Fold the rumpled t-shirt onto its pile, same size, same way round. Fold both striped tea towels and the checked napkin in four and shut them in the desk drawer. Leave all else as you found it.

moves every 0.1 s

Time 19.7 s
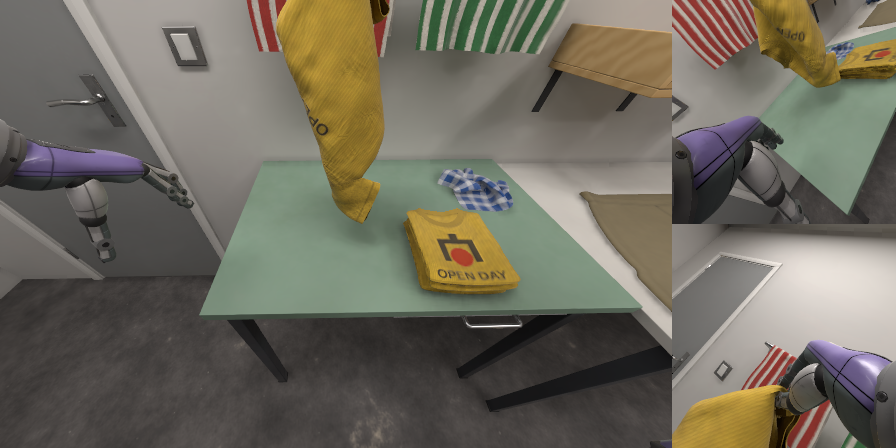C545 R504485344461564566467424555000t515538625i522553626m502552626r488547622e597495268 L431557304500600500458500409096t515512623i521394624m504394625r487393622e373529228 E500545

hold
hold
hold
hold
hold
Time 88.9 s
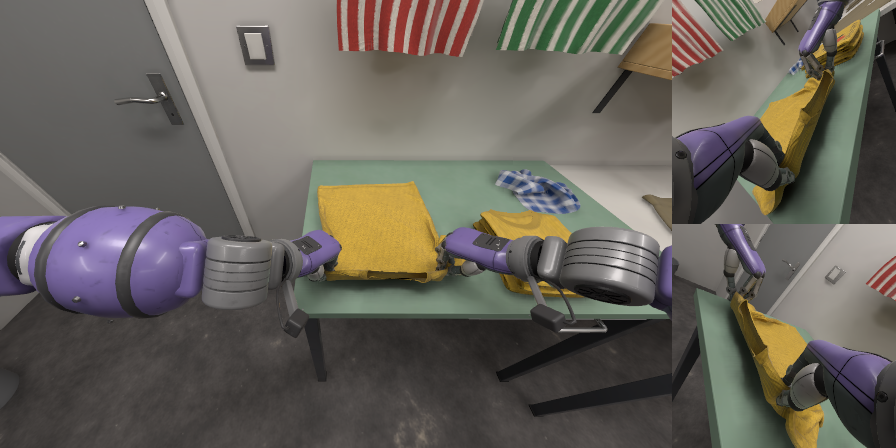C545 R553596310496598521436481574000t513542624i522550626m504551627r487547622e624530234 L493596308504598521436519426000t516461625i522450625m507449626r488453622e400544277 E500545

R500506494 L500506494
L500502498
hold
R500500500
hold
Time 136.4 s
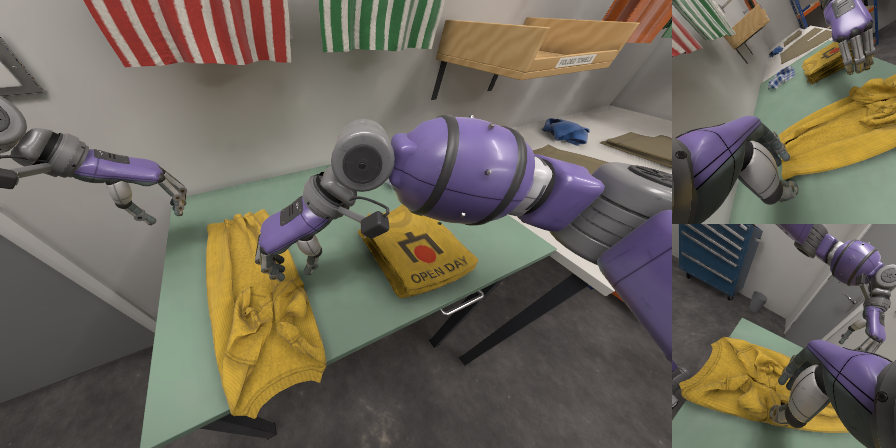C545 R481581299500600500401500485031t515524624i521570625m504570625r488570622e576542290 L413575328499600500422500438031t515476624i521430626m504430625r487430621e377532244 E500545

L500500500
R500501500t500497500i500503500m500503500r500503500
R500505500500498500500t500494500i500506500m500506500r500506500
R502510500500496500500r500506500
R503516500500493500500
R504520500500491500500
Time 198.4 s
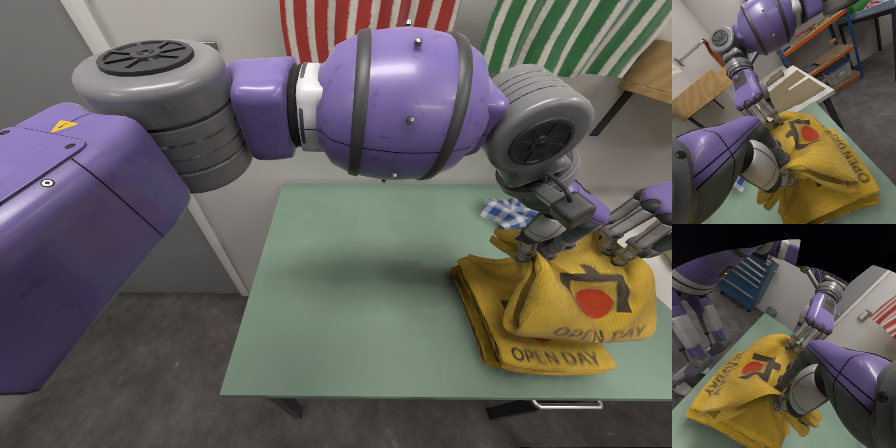C545 R602565295491600501401491510002t514535625i523553626m504553625r487548622e625528225 L570565296509600501401509492002t515464625i522448626m505447625r487452622e467518294 E500545

hold
hold
R500503498 L500503498
R500507496 L500507496
R500512494 L500512494
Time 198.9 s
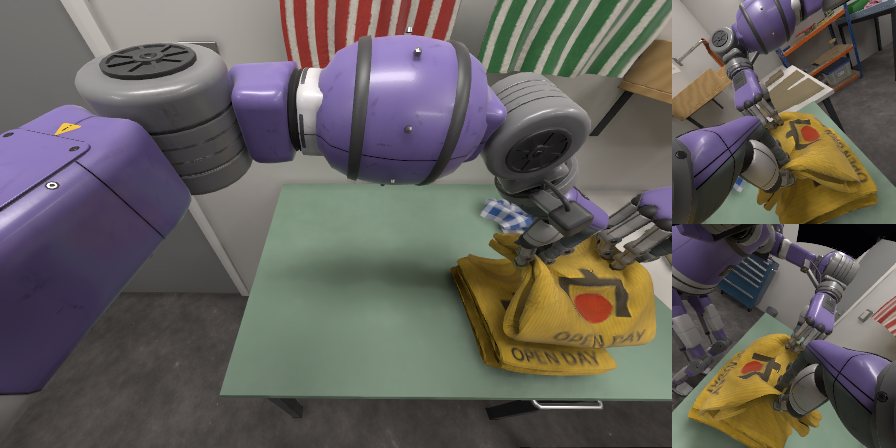C545 R602567294491600501401491510002t514535625i523553626m504553625r487548622e625527224 L570567295509600501401509492002t515464625i522448626m505447625r487452622e467518294 E500545

R500515494 L500515493
R500517495 L500517494e499514502
R500517496 L500517496e500519502
R500518499 L500519500
R500517503 L500517503
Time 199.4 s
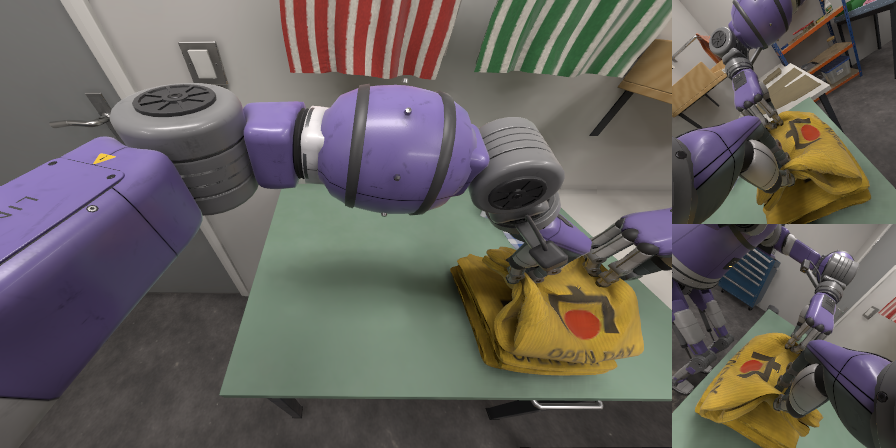C545 R602576293491600501401491510002t514535625i523553626m504553626r487548622e625525221 L570576293509600501401509492002t515464625i522448626m505447625r487452622e467525295 E500545

R500519506 L500519506e499519501
R500517508 L500516508e500523500
R500516509 L500516509e500520500
R500516509 L500516509e500514499
R500517507 L500518507
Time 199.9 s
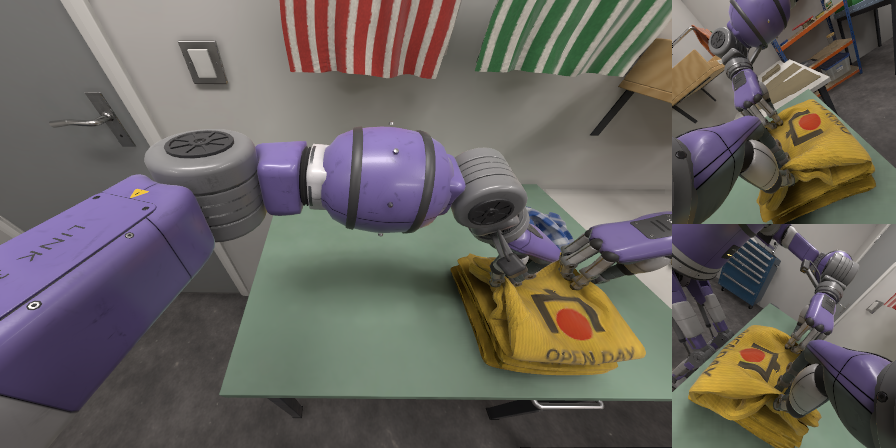C545 R602585297491600501401491510002t514535625i523552626m504553626r487548622e625531226 L570585297509600501401509492002t515464625i522448626m505447625r487452622e467535295 E500545

R501516506 L500516506e500514499
R501519506 L499519506e499522498
R501517506 L499517506
R501514504 L499514505
R501511502 L499512503
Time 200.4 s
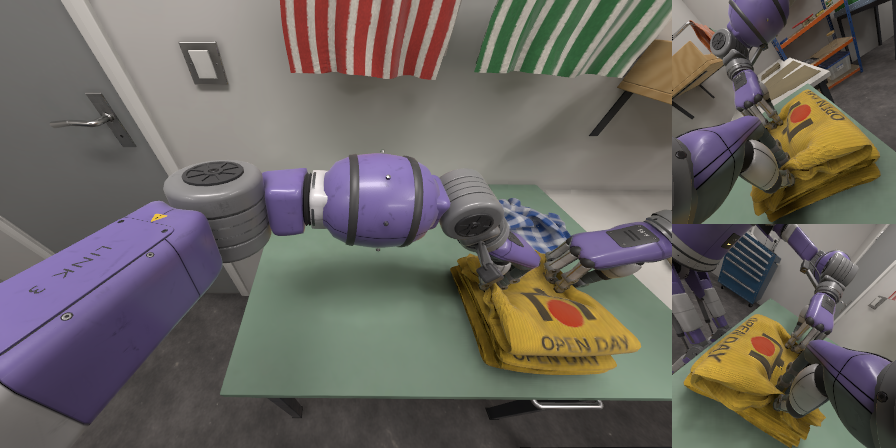C545 R603592299491600501401491510002t514535625i523552626m504552625r487548622e625535229 L570592299510600500401510492002t515464625i522448626m505447625r487452622e467543295 E500545

R501509502
L499509503
hold
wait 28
R502504502 L499505503
R502499502 L499500502
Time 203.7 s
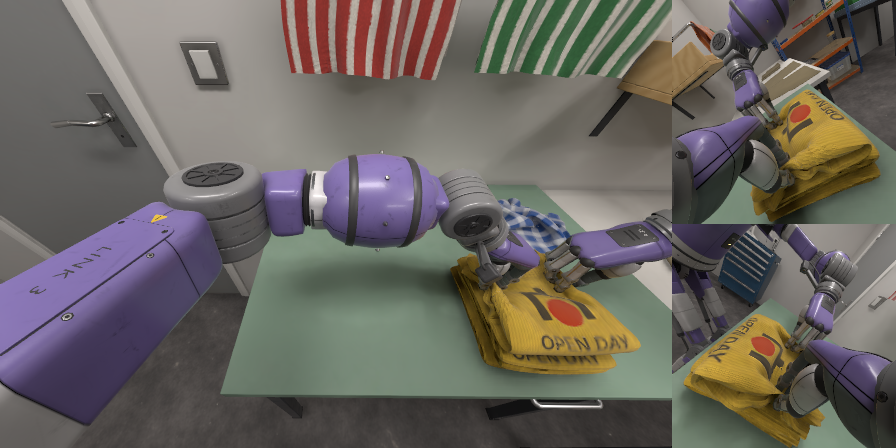C545 R603592300491600501401491510002t514535625i523552626m504552625r487548622e625535230 L570592300510600501401510492002t515464625i522448626m505447625r487452622e467543295 E500545

R501492501 L499492501
R501485499 L499485500
R500480496 L499480497
R500479495 L500479496
R500479495 L500480495
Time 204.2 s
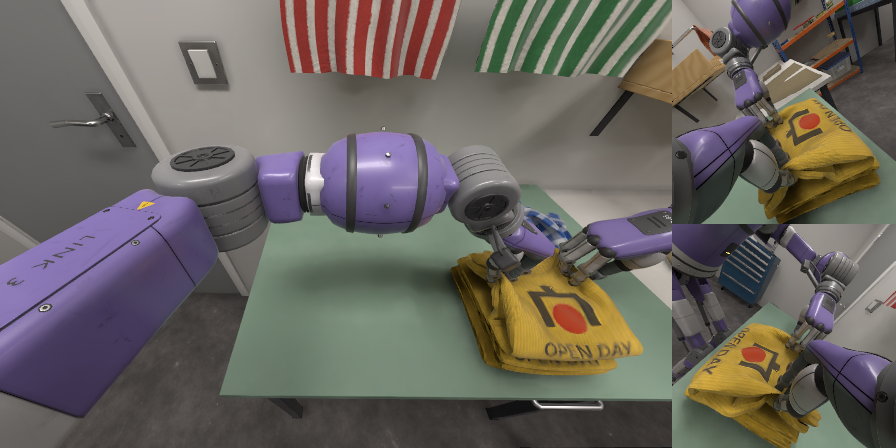C545 R603583298492600501401492510002t514535625i523552626m504553626r487549622e625532228 L569583298509600501401509492002t515464625i522448626m505447625r487452622e467539295 E500545

R500480495 L500480495
R500481494 L499480494
R500480494 L500480493e500486501
R500481492 L500481492e500486501
R500483489 L500484490e501489500
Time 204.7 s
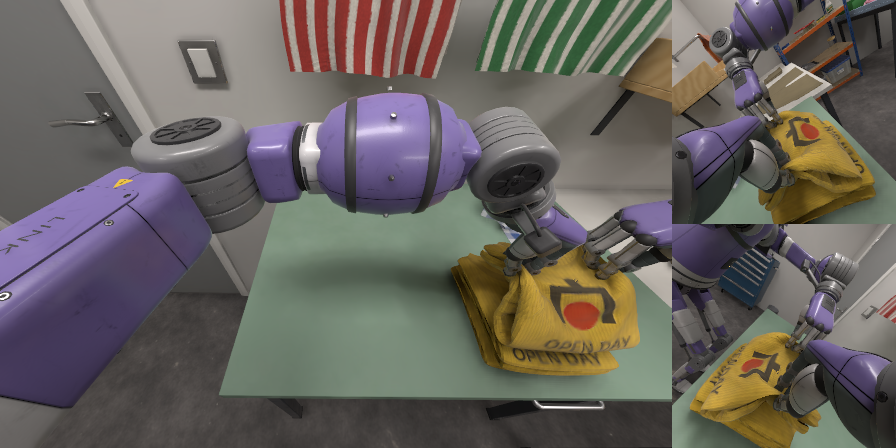C545 R603572294492600501401492510002t514535625i523552626m504553626r487549622e625527224 L569572294509600501401509492002t515464625i522448626m505447625r487452622e467532295 E500545

R500489485e501489486 L500489485e499492500
R500495482e499485482 L500494482
R500502482e499487484 L500502481
R500506483e498486485 L500505483
R500512492 L500512491
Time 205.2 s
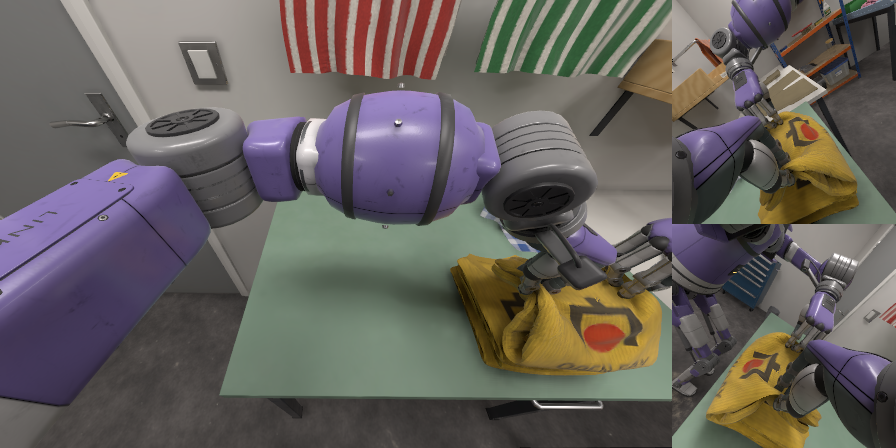C545 R603572286492600501401492510002t514535625i523552626m504553626r487549622e625520215 L569572286509600501401509492002t515464625i522448626m505447625r487452622e467530295 E500545

R500517502 L499518502
R500518510 L500518510
R500516513 L500516514
R500514515 L500515515
R500514516 L500514516
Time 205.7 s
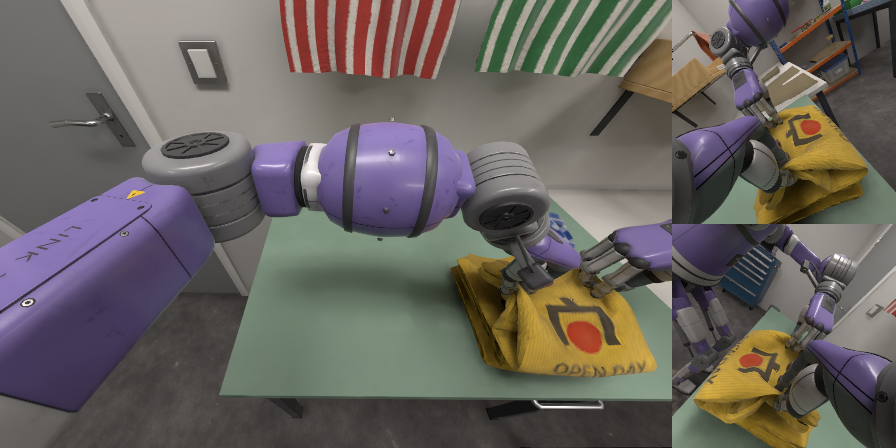C545 R603580291491600500401491510002t514535625i523552626m504553626r487549622e625525220 L569581292509600501401509492002t515464625i522448626m505447625r487452622e467535295 E500545

R501514516 L500514516
R501515515 L500515515
R500516513 L499517514
R500516512 L499516512
R501513509 L500513509
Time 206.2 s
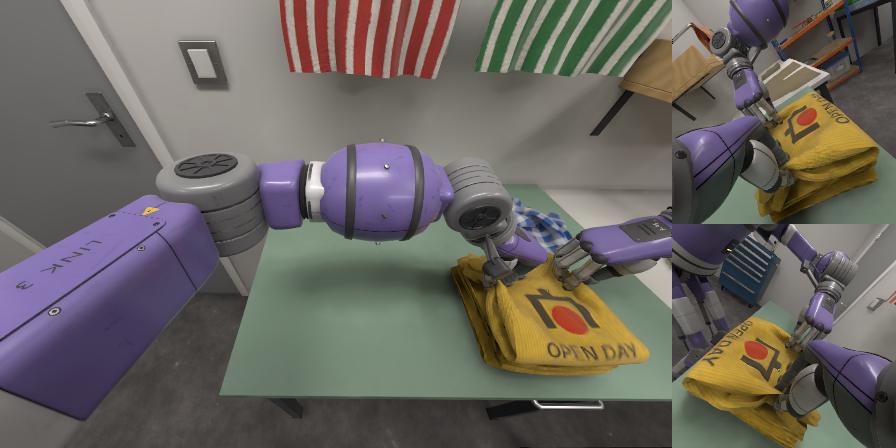C545 R603589299491600500401491510002t514535625i523552626m504553626r487549622e625533228 L569588299509600500401509492002t515464625i522448626m505447625r487452622e466540295 E500545

R501510507 L500510507
R500506503 L500506503
R500502501 L499502501e500497501
hold
hold
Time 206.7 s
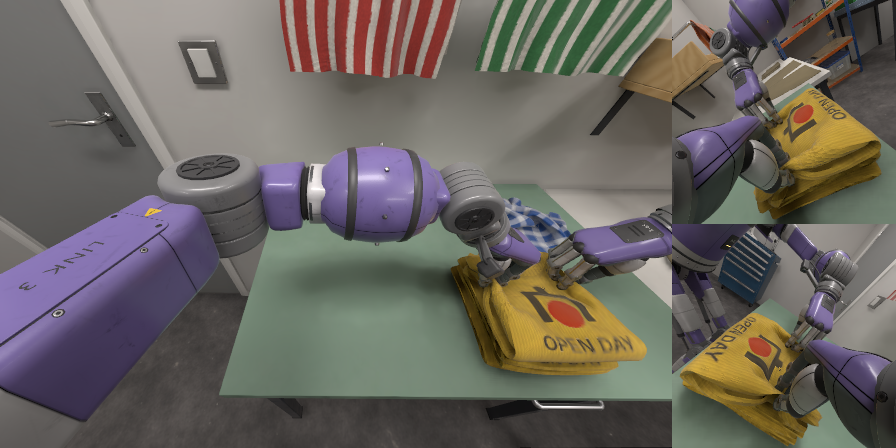C545 R603590300491600501401491510002t514535625i523552626m504553626r487549622e624535230 L569590300509600501401509492002t515464625i522448626m505447625r487452622e467541295 E500545

hold
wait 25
R502501500t505538482i496479490 L499501501t505463481i497521489
R503500500t503526489i497489495m500497497r500506501 L498501501t503475489i498511495m499502498r500494501
R503500500t501501498i499508500m500512500r500514501 L497500500t501500498i499492499m499488500r500486501
R503500500t501483500i499519500m500521500r499525500 L496500500t500518500i499481500m499480500r499478500
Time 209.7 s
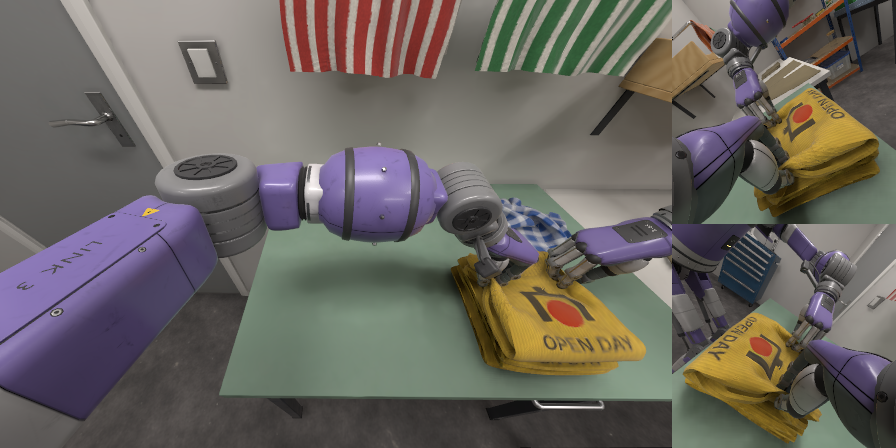C545 R604590300491600501401491510006t514537624i521557626m504559625r486558623e624534230 L568590300509600501401509492006t515463624i521444626m504441625r487443623e466541295 E500545

R504500500t501478500i500521499m501517499r500520500 L496500500t500522500i500477499r500477499
R503500500i500520498m500514499r502510499 L497500500t500520500i500478498m500486500r501485499
R503500501t500492500i500509499m500506500r502506499 L498499500t500507500i500485498m500494500r501492499
R503500500t500499500i500502500r501504499 L498499500i500496500
R503500500 L497500500i500502501
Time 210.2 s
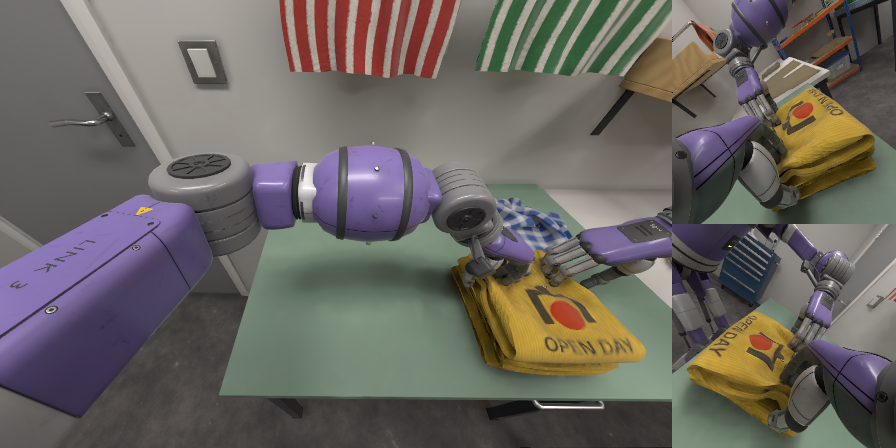C545 R606590300491600501401491510045t515516625i521577625m504576625r488576622e624535230 L567590300509600501401509492047t515483624i521419624m504424625r487423621e464541295 E500545

R503500500 L497500500i500505501
R503499500 L497500500
R503499500 L497500500
R503500500 L497500500
R503500500 L497499500
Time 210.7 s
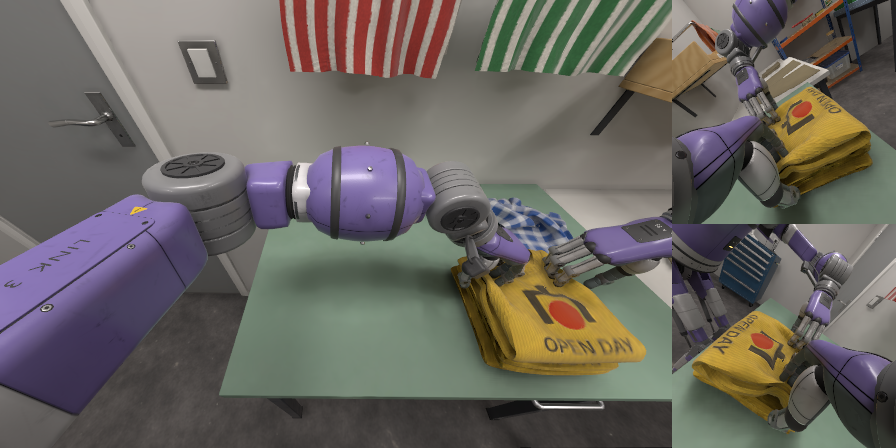C545 R607590300491600501401491510044t515517625i521576625m504576625r488577622e624535230 L565590300509600501401509492044t515483625i521424625m504424625r487423621e462541295 E500545

R503500500 L497499500
R503499500 L497500500
L498500500
R501500500
hold
hold
